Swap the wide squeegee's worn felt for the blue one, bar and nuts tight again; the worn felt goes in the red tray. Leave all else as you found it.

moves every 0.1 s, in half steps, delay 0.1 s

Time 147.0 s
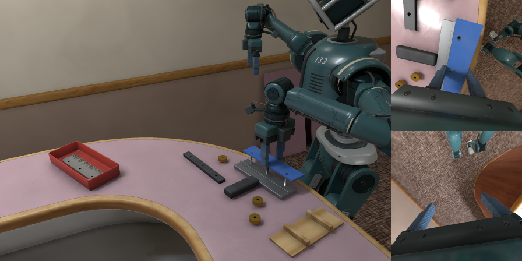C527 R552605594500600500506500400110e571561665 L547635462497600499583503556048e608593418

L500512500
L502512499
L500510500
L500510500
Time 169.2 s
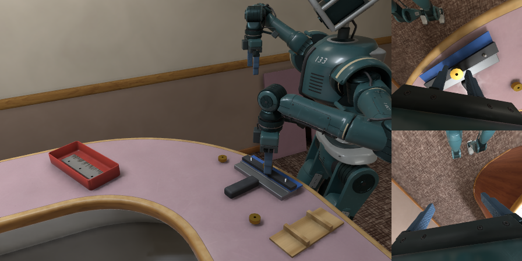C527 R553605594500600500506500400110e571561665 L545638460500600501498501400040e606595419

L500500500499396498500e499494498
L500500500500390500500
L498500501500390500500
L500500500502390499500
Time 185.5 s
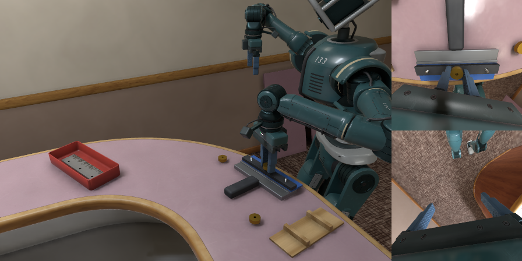C527 R552605594500600500506500400110e571561665 L545638460500600500500500600028e606595419

L500500500498618501500
L500500500498618501500
L500500500500618500500
L500500500500616500500
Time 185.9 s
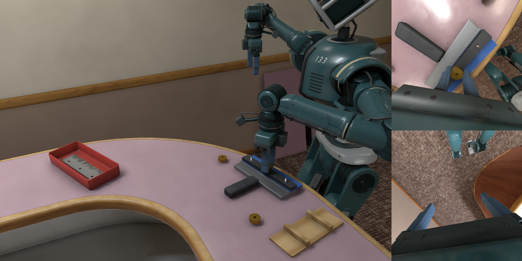C527 R553605594500600500506500400110e571561665 L545638460500600500571500570028e606594419

L500500500500616500500
L500500500500618500500
L500500500500618500500
L500500500501618502500
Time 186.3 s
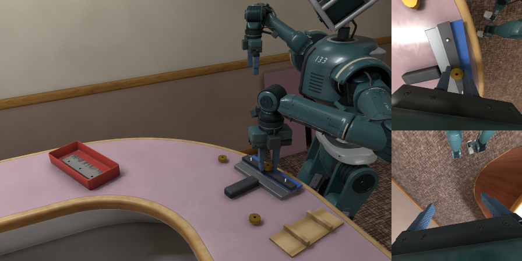C527 R553605594500600500506500400110e571561665 L545638460500600501598500478028e606595419

L500500500501618502500e501494498
L500500500498618501500
L500500500498618501500
L500500500500616500500
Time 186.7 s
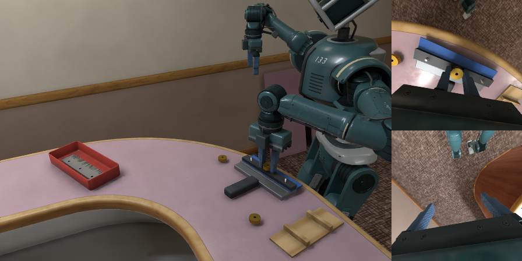C527 R552605594500600500506500400110e571561665 L545638460500600500544500410028e606594419

L500500500500612500500
L500500500500594500500
L500500500500570500500
L500500500500546500500
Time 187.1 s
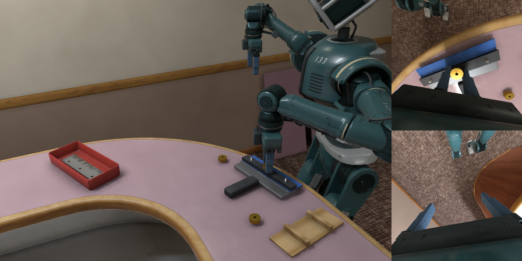C527 R552605594500600500506500400110e571561665 L545638460501600501486501401028e606595419

L500500500500528500512
L500500500500514500500
hold
hold
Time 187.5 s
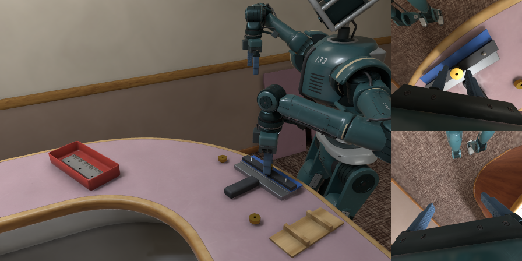C527 R553605594500600500506500400110e571561665 L545638460501600501473501404040e606595419

L500500500500494500500
L500500500500466500500
L500500500500436500500
L500500500500412500500
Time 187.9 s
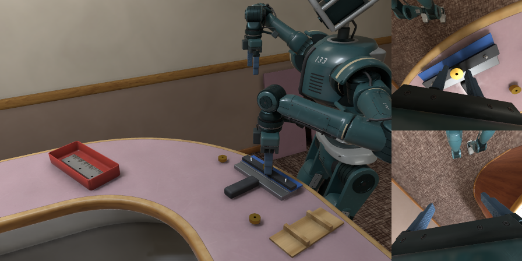C527 R553605594500600500506500400110e571561665 L545638460501600501506501400040e606595419

Re500502500 L500500500500396500500e504492499
L500500500500390500500
L500500500500390500500
L500502500502390499500
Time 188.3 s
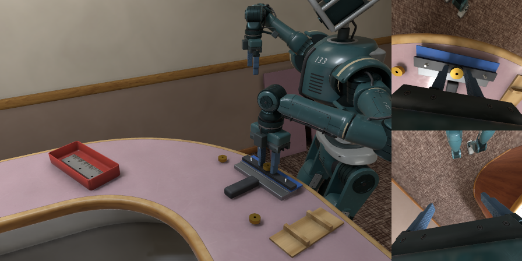C527 R553605594500600500506500400110e571561665 L545638460500600500578500437040e606594419

L500500500502388499500
L500500500500388500500
L500500500500390500500
L500500500500390500500
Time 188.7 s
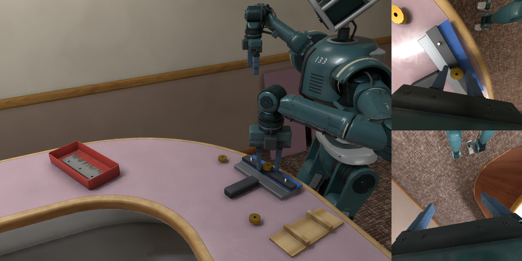C527 R553605594500600500506500400110e571561665 L545638460500600501600500507040e606594419

L500500500500390500500
L500500500500390500500
L500500500500388500500
L500500500500388500500
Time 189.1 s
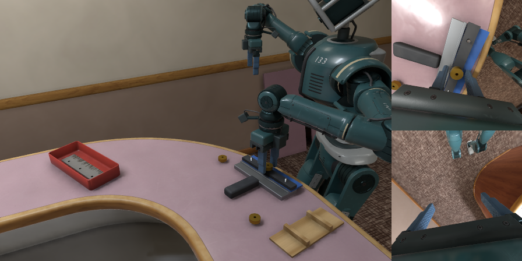C527 R553605594500600500506500400110e571561665 L545638460500600500552500585040e606595419

L500500500502390499500e500494500
L500500500502390499500
L500500500500390500500
L500500500500390500500
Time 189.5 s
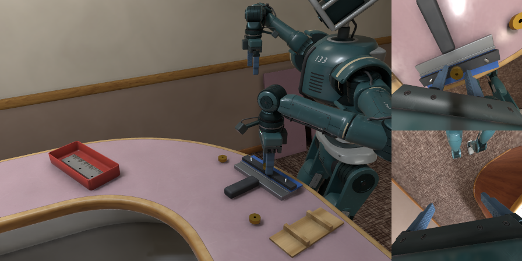C527 R553605594500600500506500400110e571561665 L545638460500600500472500596040e606594419

L500500500500390500500
L500500500500388500500
L500500500500390500500
L500500500502390499500
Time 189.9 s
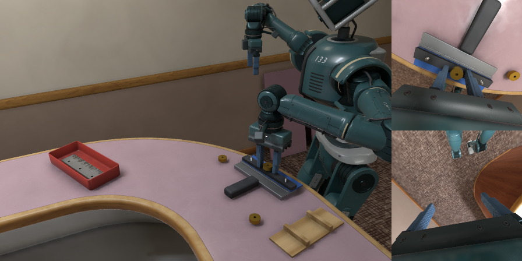C527 R553605594500600500506500400110e571561665 L545638460500600500414500552040e606595419

L500500500502392499500
L500500500500402500500e498494499
L500500500499420498480
L500500500500454500500
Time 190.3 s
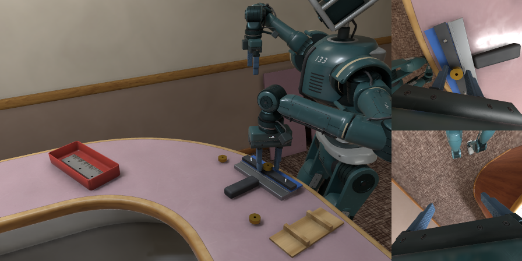C527 R553605594500600500505500400110e571561665 L545638460501600500403501478034e606594419

L500500500
hold
hold
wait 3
L500500500500544500500
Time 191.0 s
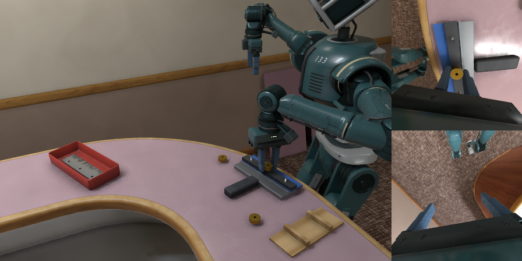C527 R553605594500600500506500400110e571561665 L545638460500600500403500475028e606594419

L500500500500590500500
L500500500500604500500
L500500500500604500500
L500500500500606500500
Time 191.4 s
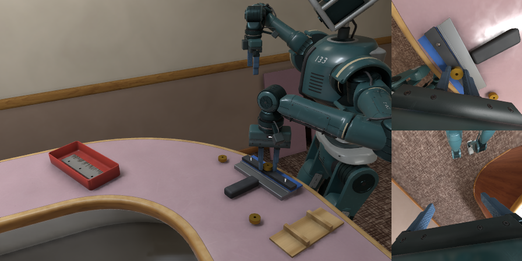C527 R553605594500600500506500400110e571561665 L545638460500600500411500546028e606594419

L500500500498608501500
L500500500498606501500
L500502500500606500500
Re502500499 L500502500500606500500e502494499
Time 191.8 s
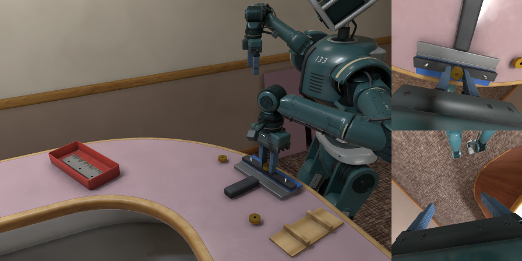C527 R553605594500600500506500400110e571561665 L545638460500600500473500596028e606595419

L500502500500606500500
L500502500500606500500
L500502500498606501500
L500502500498606501500
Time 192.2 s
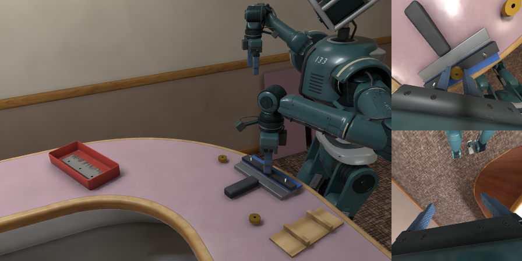C527 R553605594500600500506500400110e571561665 L545638460500600500542500591028e606594419

L500502500500606500500
L500502500500606500500
L500502500501606502500
L500504500501606502500
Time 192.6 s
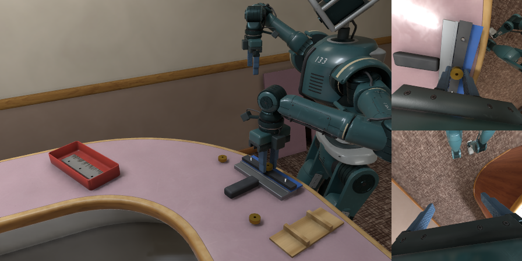C527 R553605594500600500506500400110e571561665 L545638460500600501597500523028e606595419

L500504500498602501500
L500504500498584501500
L500504500500564500500
Re499500498 L500504500500548500500e504492499
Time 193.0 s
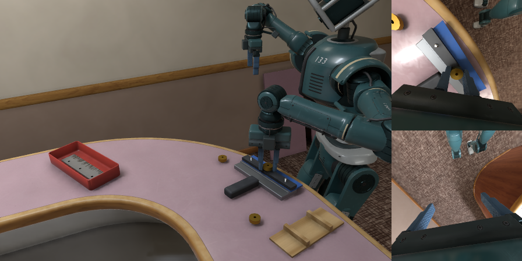C527 R553605594500600500506500400110e571561665 L545638460500600500592500460028e606595419

L500504500500536500500
L500502500500532500500
L500502500500530500500
L500502500500524500500
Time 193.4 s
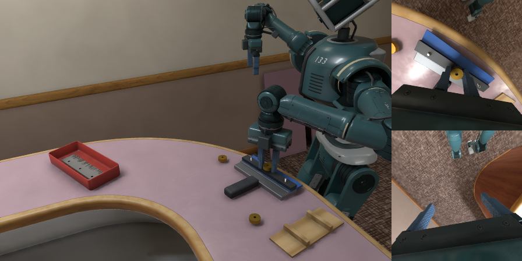C527 R553605594500600500506500400110e571561665 L545638460500600500579500438028e606594419

L500500500500496500500
hold
hold
hold
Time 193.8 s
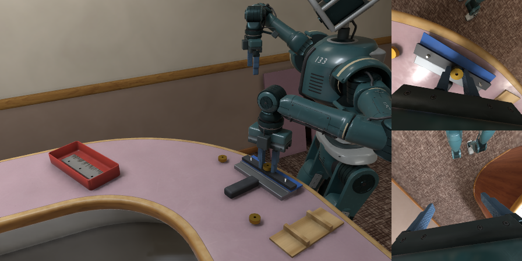C527 R553605594500600500506500400110e571561665 L545638460500600500579500439028e606594419

hold
L500504500500504500500
L500508500500510500500
L500508500500518500500
L500508500500524500500
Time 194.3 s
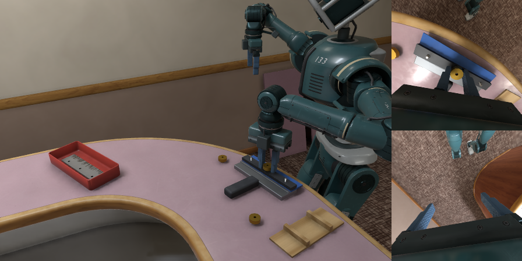C527 R553605594500600500506500400110e571561665 L545638460500600500576500436028e606594419

L500508500500518500500
hold
hold
L500506500500508500490
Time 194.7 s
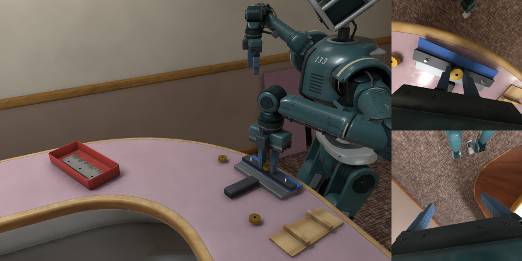C527 R553605594500600500506500400110e571561665 L545639460500600500570500428028e606594419

L500506500500518500500
L500506500500528500500
L500506500500534500500
L500506500502524499500
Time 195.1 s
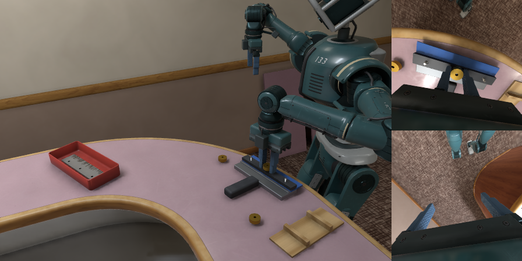C527 R553605594500600500506500400110e571561665 L545639460500600500556500417027e606594419

hold
hold
L500506500500508500500
L500506500500516500500
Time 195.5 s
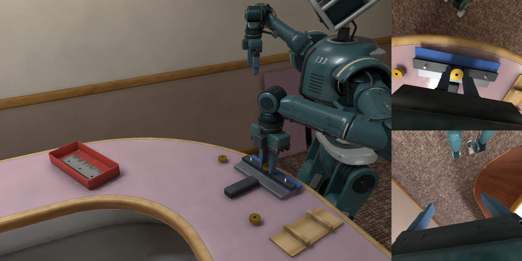C527 R553605594500600500506500400110e571561665 L545639460500600501552501415027e607594419

L500504500500524500500
L500504500500528500500
L500504500500520500500
hold
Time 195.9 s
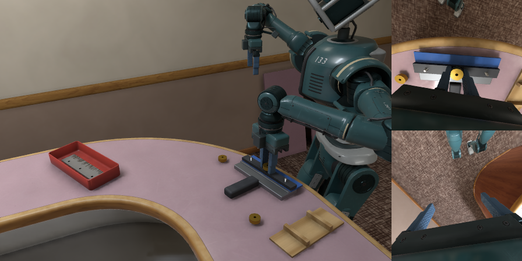C527 R553605594500600500506500400110e571561665 L545639460500600501539501408027e607594419

hold
L500502500500504500513
L500500500
hold
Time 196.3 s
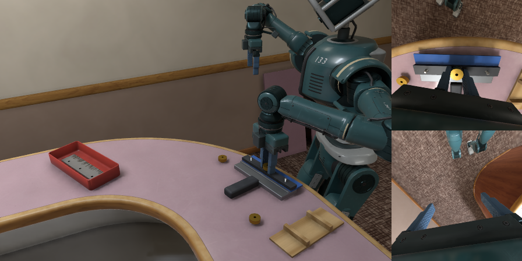C527 R553605594500600500506500400110e571561665 L545639460500600500537500407037e606594419

L500498500
L500498500500502500500
hold
hold
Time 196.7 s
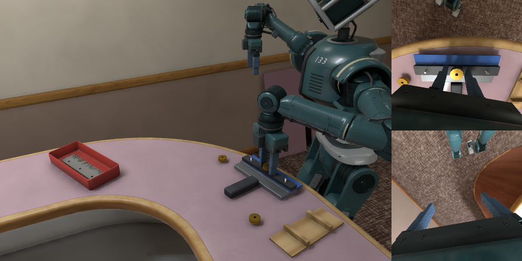C527 R553605594500600500506500400110e571561665 L545639460500600501536500407040e606594419

hold
L500474500500498500500
L498450494500490500500
L493454475499456498500
L484470453499420498500
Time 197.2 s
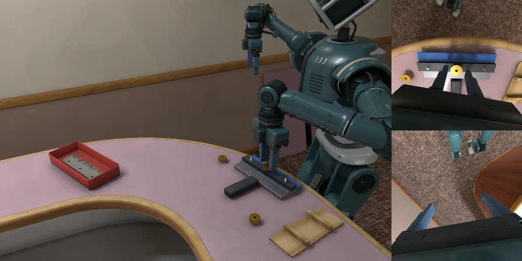C527 R553605594500600500506500400110e571561665 L544631458500600500550500413040e606593419

L479486442500400500500
L478496438500394500500
L480500437500392500500
L480500437500392500500
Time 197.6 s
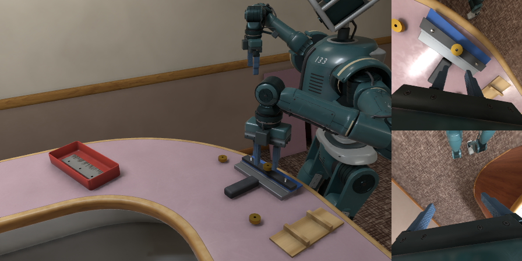C527 R553605594500600500506500400110e571561665 L539629445501600500597500475040e607593419

L480502439500392500500
Re500500500 L478502438500392500500e498494501
L478500438500392500500
L478498440500392500500
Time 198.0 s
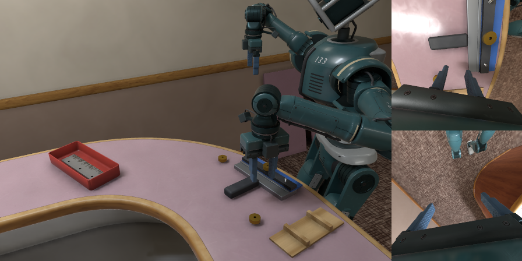C527 R553605594500600500506500400110e571561665 L535629432500600501589499545040e606593419

L480500439500392500500
L480504439500394500500
L480518445500406500500
L483532455498422501500
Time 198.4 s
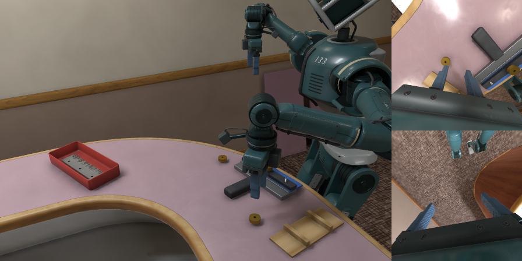C527 R553605594500600500506500400110e571561665 L531630419500600501528499596040e603593419

L491544476498454499500
L498546492
L500528500
hold
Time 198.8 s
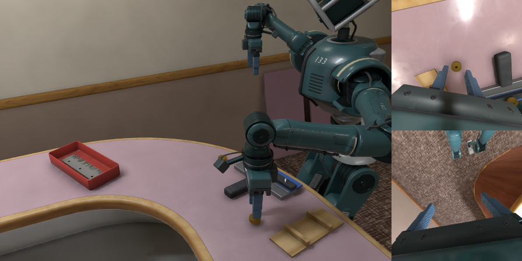C527 R552605594500600500506500400110e571561665 L529639414501600500500500600040e603595420

hold
L500500500
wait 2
L500506500501490502500
L500514500501478502500
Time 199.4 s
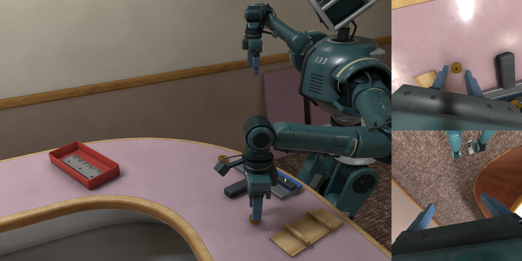C527 R553605594500600500506500400110e571561665 L529639414500600500500500600040e603595419

L499520498500474500500
L499520498500478500500
L500518500500486500500
L500516500
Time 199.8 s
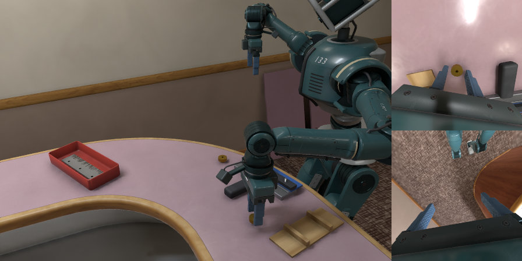C527 R552605594500600500506500400110e571561665 L529643414500600500482500598040e604596419

L500512500
L500506500500500500484
hold
hold
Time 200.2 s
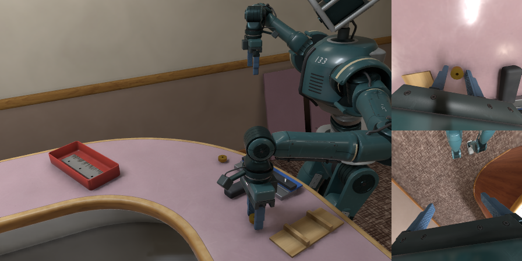C527 R553605594500600500506500400110e571561665 L529646414500600500481500598029e604596419

hold
hold
hold
L500476500500500500495
L501450502
